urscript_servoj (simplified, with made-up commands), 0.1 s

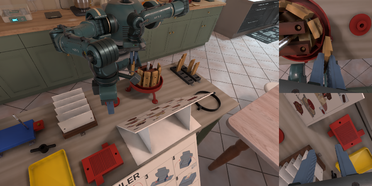R joints 106 49 -92 57 93 -104 -55, 550 -429 286, 0 0 -100, 89 -45 0, 36. L joints 114 -11 -94 86 115 -83 69, 316 -152 247, -2 -1 -100, -43 -90 2, 8. Torso joints 384. Base. Camera 845 -563 677, -52 47 -71, 62 78 6
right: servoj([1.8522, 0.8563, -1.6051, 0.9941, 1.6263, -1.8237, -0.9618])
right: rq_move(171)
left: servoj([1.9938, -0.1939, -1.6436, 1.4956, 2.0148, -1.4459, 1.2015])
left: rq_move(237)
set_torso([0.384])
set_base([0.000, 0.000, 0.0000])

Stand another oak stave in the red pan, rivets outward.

left: servoj([1.9811, -0.1620, -1.6620, 1.5366, 1.9934, -1.4314, 1.1959])
left: rq_move(255)
